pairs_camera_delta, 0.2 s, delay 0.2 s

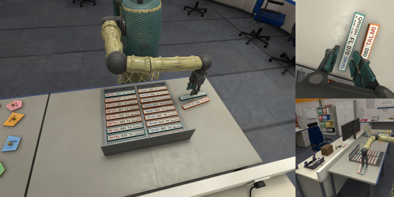R 304 -57 1046, -6 63 77, 28 75 -59, 41. Base. Camera 817, 5 -64 -77

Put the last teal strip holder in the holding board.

position x=+21 y=+11 z=+7 rotation rx=-0.2 ry=+0.2 rz=-0.8 | base forward=+0 left=+0 turn_left=+0.0
